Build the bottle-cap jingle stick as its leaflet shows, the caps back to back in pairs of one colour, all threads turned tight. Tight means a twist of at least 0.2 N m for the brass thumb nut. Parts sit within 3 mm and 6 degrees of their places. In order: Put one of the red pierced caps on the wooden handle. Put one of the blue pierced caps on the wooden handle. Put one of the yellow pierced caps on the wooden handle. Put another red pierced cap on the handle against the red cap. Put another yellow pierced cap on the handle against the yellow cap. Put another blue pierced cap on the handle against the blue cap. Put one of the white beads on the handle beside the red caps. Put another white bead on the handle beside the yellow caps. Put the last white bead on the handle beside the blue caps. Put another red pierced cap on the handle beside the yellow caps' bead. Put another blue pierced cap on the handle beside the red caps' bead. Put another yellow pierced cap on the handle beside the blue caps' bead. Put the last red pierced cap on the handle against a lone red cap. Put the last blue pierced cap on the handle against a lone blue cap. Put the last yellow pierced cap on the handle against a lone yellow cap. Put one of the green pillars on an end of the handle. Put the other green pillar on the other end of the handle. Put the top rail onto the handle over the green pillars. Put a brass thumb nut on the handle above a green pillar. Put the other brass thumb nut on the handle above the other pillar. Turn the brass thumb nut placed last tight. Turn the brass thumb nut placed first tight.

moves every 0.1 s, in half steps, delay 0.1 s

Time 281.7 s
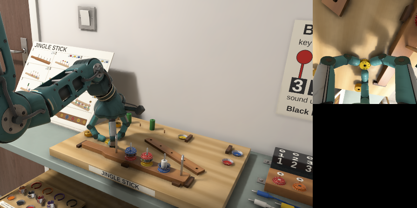C518 R470591434500600500431500427025t500480637i518511636m482511637e431541361

Rt500501498i497498498m503498498
Rt500504496i493496495m507496495
Rt500508494i488493491m512493491
hold
hold
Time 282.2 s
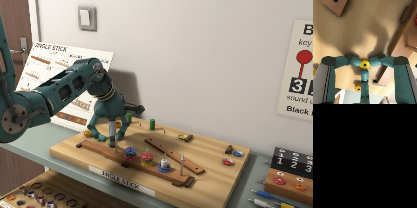C518 R470591434500600500431500427023t500481636i517510635m483510635e431541361

hold
Ri490494494m510494494
R500504500
hold
R500502500
R500500500
hold
R500496500
R500490500
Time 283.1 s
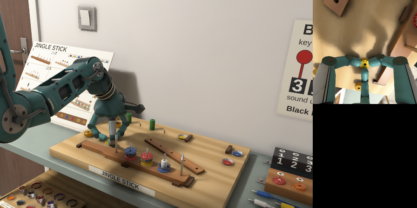C518 R470590434500600500431500427020t500481635i516509635m484509635e431541361

R498484502t500507497i491495495m509495495
R493482503500502500500t500505499i495497499m505497499
R489482506500506500500t500496505i504502506m495503507
R491488504t500499505i501501506m499501506
Rt500501504i500500504m500500505
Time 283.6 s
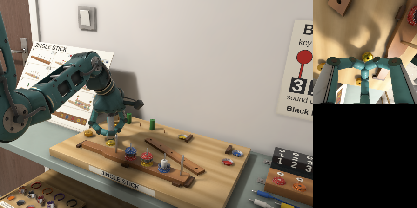C518 R468586435500600500430500429004t500488634i508505634m492505633e431541362

Ri497499502
Rt500505500i496498500m504498500
R502498498498500502500t500496500i504502500m495503500
R508488491489502502500t500489500i510506500m490506500
R511484488483504503500t500486499i514508499m486508499
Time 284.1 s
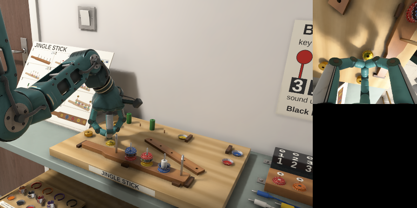C518 R468586434499600499429498429004t500489637i509505637m491505637e432541363

R510492490483504503500t500488500
R507502493487502502500i507504500m493504500
R503506495
hold
R500502498
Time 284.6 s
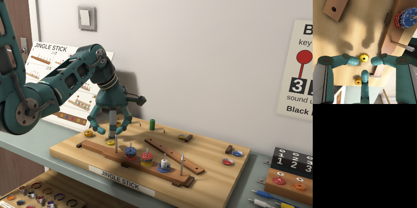C518 R470585432497599488428490431033t500475636i522512636m478513636e434540367

hold
hold
R500510500502500490500
R500518500502500482500
R498524498501500486500
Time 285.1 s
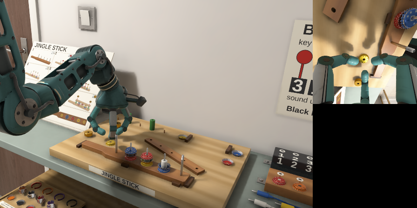C518 R470586432502599489428494431034t500475637i522513636m478513636e432541365

R498524498
R500518500
R502512500
hold
hold
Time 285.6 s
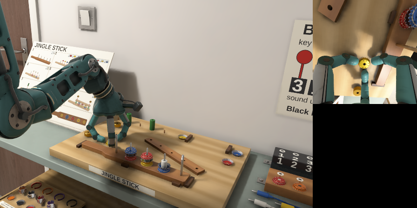C518 R470591431506599489427497431034t500475637i522513636m478513636e432541364

hold
Rt500503499i499499499m501499499
Rt500504499i497498499m503498499
R500500502t500502500i499499500m501500500
R499500504502500500500t500501499i498499499m502499499
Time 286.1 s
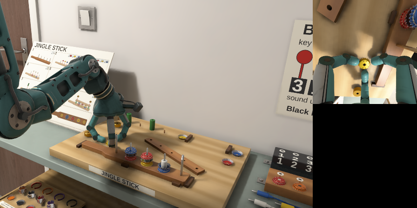C518 R470591431506599489427497431030t500478636i520512636m479512636e432541364

R497500505505500503500t500499501i500500501m500500501
R494500507507500504500
R494500507507500506500
R494500507507500506500t500499500
R496500507509500506500
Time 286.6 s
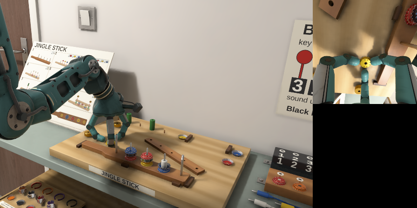C518 R469591433503600494428498431030t500477637i520512637m480512636e431541363

R497500505509500504500
R498500502507500504500
R500502500
R503502496
R506502493
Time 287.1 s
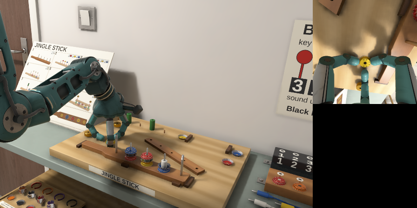C518 R469591434500600500428500431030t500476636i520512637m480512637e431541361

hold
R501500496
R500500498
hold
hold
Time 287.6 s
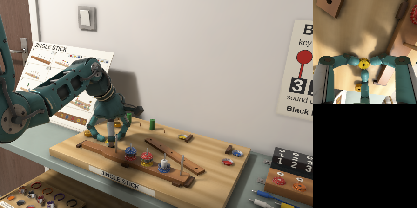C518 R469591433500600500428500431030t500476636i520512637m480512637e431541361

R497500505
R495498513500502500500
R494498521500512500500
R493498527500522500500
R490500531500532500500
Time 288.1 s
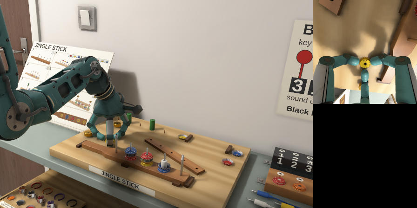C518 R468591437500600500422500437030t500476636i520512637m480512637e432541364

R490500531500538500500
R491500527500540500500
R492500521500538500500
R496500511500526500500
R499500506500512500500
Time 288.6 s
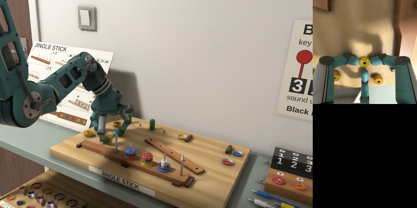C518 R466591443500600500406500465030t500476636i520512637m480512637e433539373

R500502500
R501502496
hold
R500500498
hold
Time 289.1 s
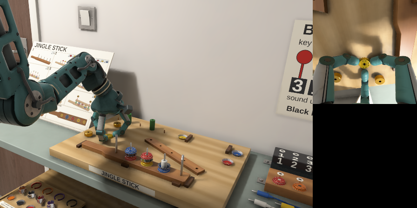C518 R466591443500600500406500466030t500476636i520512637m480512637e433539373

hold
Rt500505500i496497500m504497500
hold
Rt500505500m504497500
Rt500499499i499499499m501499499
Rt500503497i494497496m506497496
Rt500506496i490494493m510494493
Rt500509495i488493492m512493492
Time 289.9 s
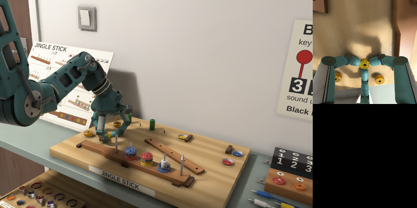C518 R466591443500600500406500466024t500479636i517510636m482510636e433539373

Ri488493492
hold
Rt500508496m511494493
R500506498
hold
R500504498
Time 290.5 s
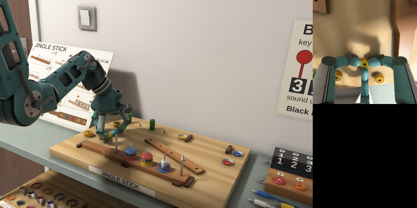C518 R466590443500600500406500466020t500481635i516509635m484509635e433539373

R500502498
hold
R500500500
R500494500
R500488500
R496482499
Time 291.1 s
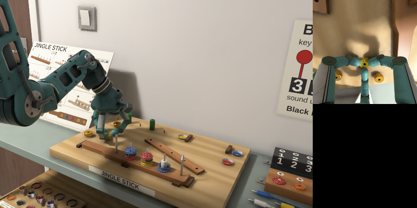C518 R466589443500600500406500466020t500481636i516509635m484509635e433539373

R490480500
R482482500
R474488499
R469494500
R467498500
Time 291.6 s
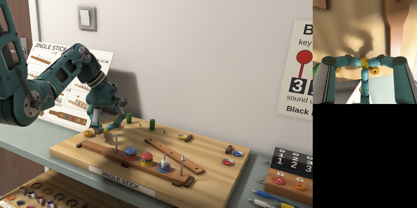C518 R461585443500600500406500466020t500481636i516509635m484509635e432539373

R467500500
R467500500
R471500500
R476502499
R482502500
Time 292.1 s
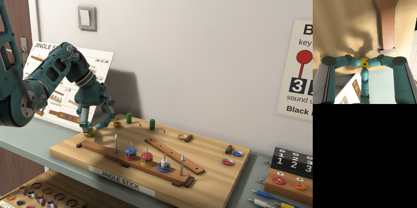C518 R453585443500600500406500466020t500481636i516509635m484509635e430539372

R488504500
R494506501
R496508499
R498508500
R500506500
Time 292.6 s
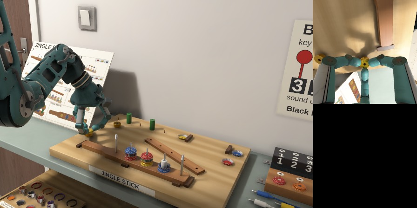C518 R451587443500600500406500466020t500481636i516509635m484509635e429539372

R500504500
hold
R500502500
hold
hold
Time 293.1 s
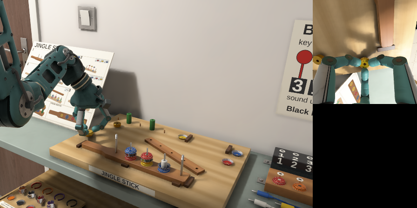C518 R451588443500600500406500466020t500481636i516509635m484509635e429539371

hold
Rt500504498i494497497m506497497
Rt500500499i499500500m501500500
Rt500499500i501500500m499500500
Rt500498500i502501500m498501500
Rt500497500i503502500m497502500
Rt500494500i506503500m494503500
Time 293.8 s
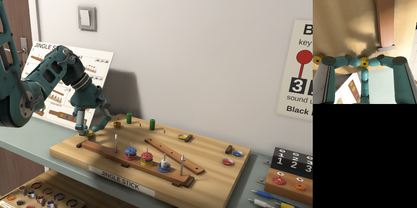C518 R451588443500600500406500466022t500480636i517510636m483510636e429539371

hold
Rt500496501i504502501m496502501
hold
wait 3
R500502500
R500504500
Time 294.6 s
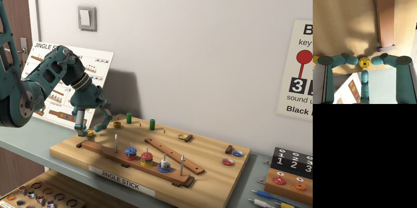C518 R451588443500600500406500466035t500474637i522513637m478513637e429539371

R500506500
R500508500
R500508500
hold
hold
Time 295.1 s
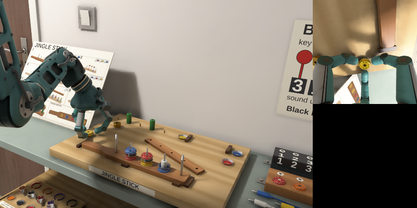C518 R451589443500600500406500466035t500474637i522513637m478513637e429540371

R500500500
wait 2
Rt500506500i496497500m504497500
hold
Rt500506500i495497500
Rt500504500i495497500m505497500
Rt500498500i498499500m501500500
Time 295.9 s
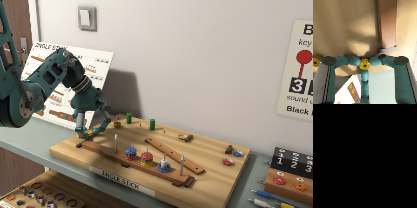C518 R451589443500600500406500466024t500480637i518510637m482510637e429540371

Rt500500499i497499498m503498498
R500502500t500502497i495497496m505497496
Rt500504497i494497496m506496496
Rt500505498
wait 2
Rm505496497
Ri495496497
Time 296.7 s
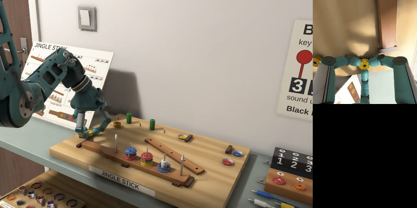C518 R451590443500600500406500466022t500480636i516510636m483510636e429540371

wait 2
R500498500t500505497i493495496m507495496
R500496500i492495495m508495495
R500492500m508495495
R500490500
R500486500
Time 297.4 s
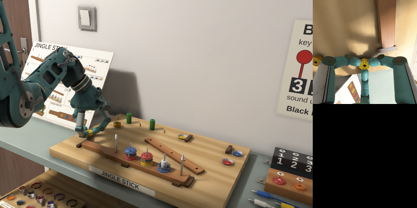C518 R451588443500600500406500466021t500480636i516509636m484510636e429540371

R500482500
R502474500
R505466497500502500500
R519454486500506500500
R537450471500510500500
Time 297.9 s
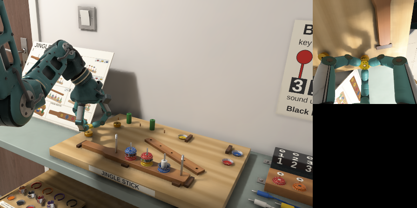C518 R452582442500600500406500467021t500480636i516509636m484510636e429539372

R554458456498512500500m507494496
R566474446498514500500i493495496m507494496
R573484441500514500500i493495495m507494495
R575490440500514500500i493495495m507494495
R575492442498514500500i493494495m507494495
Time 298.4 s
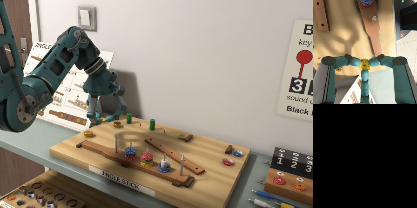C518 R468573429499600500402500478021t500480636i516509636m484509636e432540366

R573492441498516498500i493494495m507494495
R573492441500516498500i493494495m507494495
R573490441500516500500i493494495m507494495
R573490441498514500500i493494495m507494495
R575490444498514498500i493494495m507494495
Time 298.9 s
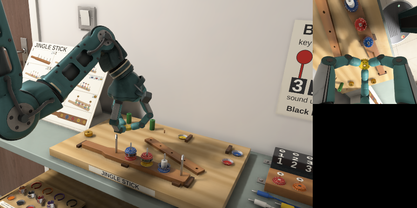C518 R487571413499600500400499493021t500480636i516509636m484509636e436541363

R573492443498514498500i493494495m507494495
R568496444500514500500i493494495m507494495
R559500453500512500500i493494495m507494495
R549504461498510498500i493494495m507494495
R529508475498508498500i493494495m507494495
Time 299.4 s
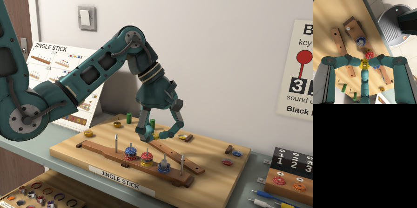C518 R505570399499600500400499504021t500480636i516509636m484509636e441540363

R515510489i493494495m507493495
R505508497500502500500i493494495m507493495
R502506498i493494495m507493495
Ri493494495m507493495
Ri493494495m507493495
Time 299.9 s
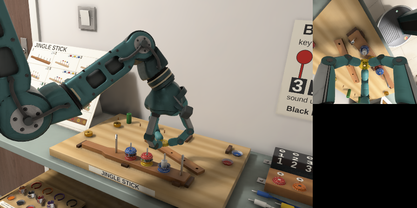C518 R508572397500600500400500508021t500480636i516509636m484509636e441540363

Ri494494495m507493495
R500500500i494494495m507493495
Ri494494495m507493495
Ri494494496m506493495
Rt500506497i494494496m506493495
Ri494494496m506493495
R500502498i494494496m506493495
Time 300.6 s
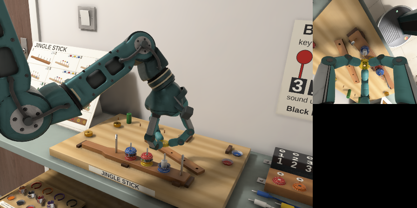C518 R508572397500600500400500507021t500480636i516509636m484509636e441540363

R504514491i494494495m506493495
R505526485i494494495m506493495
R505524487i494494495m506493495
R503516495i494494495m506493495
R500510500i494494495m506493495
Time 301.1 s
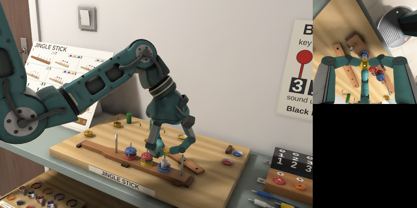C518 R509577394500600500400500507021t500480636i516509636m484509636e440540361

R498510500i494494495m506493495
R500514500i494494496m506493495
R500516500i494494496m506493495
R500520500i494494496m506493495
R500522500i494493495m506493495
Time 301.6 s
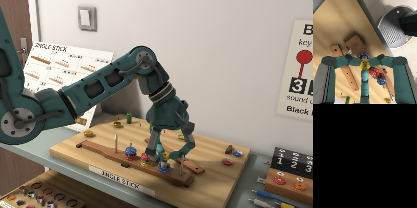C518 R509580394500600500400500507021t500480636i516509636m484509636e439541360

R500516500i494493495m506493495
R500510500i494493495m506493495
Ri494493495m506493495
Ri494493495m506493495
R500500500i494493495m506493495
Ri494493495m506493495
Rt500504497i495495496m505495496
Rt500501499i498498499m502498499
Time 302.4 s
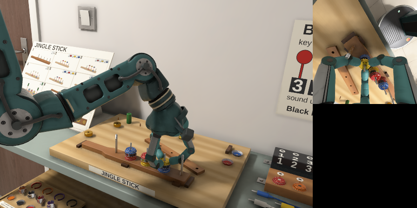C518 R509583394500600500400500507021t500480636i516509636m484509636e438541360

Rt500499500i501500500m499500500
Rt500499500i501501500
Rt500498500i502501500m498501500
Rt500498500i502501500
Rt500494500i505503500m495503500
Ri505503500m495503500
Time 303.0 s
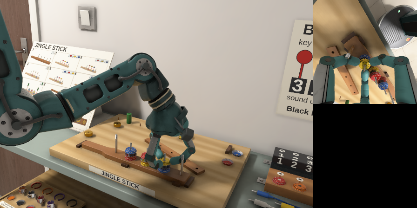C518 R509583394500600500400500507029t500477636i519511636m481511636e438541360

hold
hold
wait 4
R500498500
R500496500
R500492500
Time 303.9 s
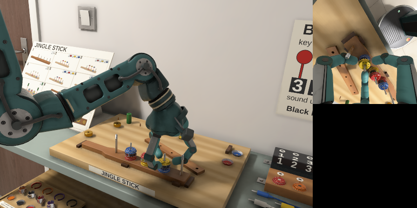C518 R509583394500600500400500507038t500472636i523513636m477514636e438541360

R500480502
R507466504
R534460513
R565464523
R587478532
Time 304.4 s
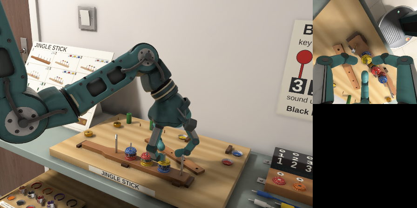C518 R514576396500600500400500507038t500472636i523513636m477514636e446539364

R597494536
R599502536
R599506536
R597510536
R591518535
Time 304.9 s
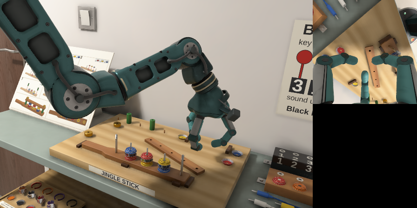C518 R539575405499600500400499507038t500472636i523513636m477514636e468528376

R574530527
R551542519
R525540509
R507528504
R500514502
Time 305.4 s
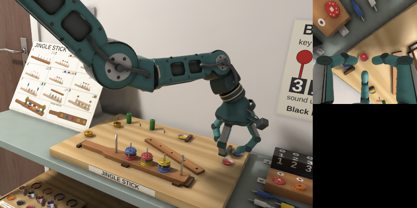C518 R554583410499600500400499507038t500472636i523513636m477514636e479519380

R500506502
hold
hold
hold
R500510498
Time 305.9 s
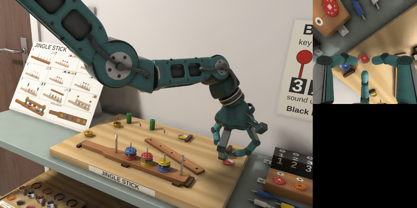C518 R554585411500600500400500508038t500472636i523513636m477514636e479519381

R500520498
R502524500
R502524500
R500518500
R500510500
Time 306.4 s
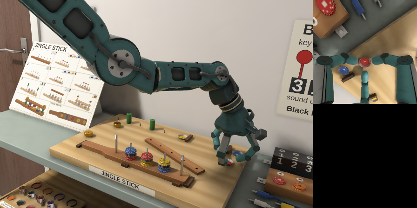C518 R554590411499600500400499507038t500472636i523513636m477514636e480517381

R500504500
hold
hold
Rt500506500i496497500m504498500
hold
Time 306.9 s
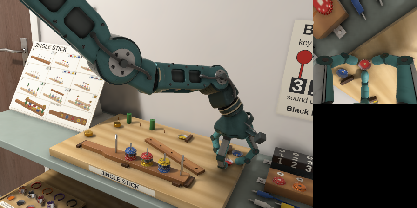C518 R554591411500600500400500507036t500473636i523513636m477513636e480517381

Rm504498500
Rt500503500i496497500m504498500
Rt500502500i496497500m504498500
Rt500498500i496497500m501500500
Rt500499499i498499498m502499498
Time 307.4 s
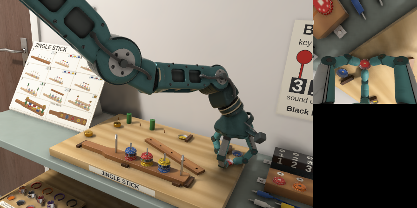C518 R554590411500600500400500507026t500479636i518510637m481511637e480517381

Rt500502499i496498497m505497497
hold
R500498500t500503499i497498498
R494492499
R484482499t500504498i496498497m505497497
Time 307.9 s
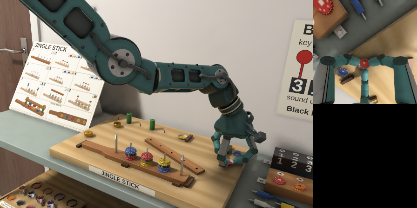C518 R554590410500600500400500507024t500478636i517510636m482510636e479518381

R460472496i495497497m506497497
R431466490
R405466487t500505497i494497497m507496496
R395468485
R395470485
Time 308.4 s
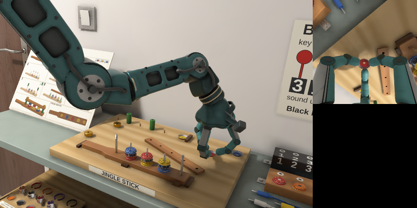C518 R535582408500600500400500507024t500478636i517510636m482510636e462532374

R395470485
R395470485
R395470485
R403472487
R415476487
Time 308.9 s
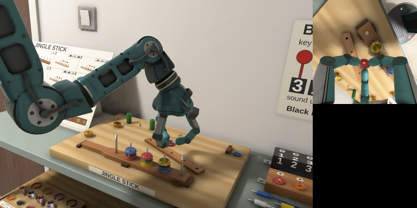C518 R508574404501600500400501507024t500478636i517510636m482510636e443539365

R436482491
R462490496
R482496498
R490498498
R492498498
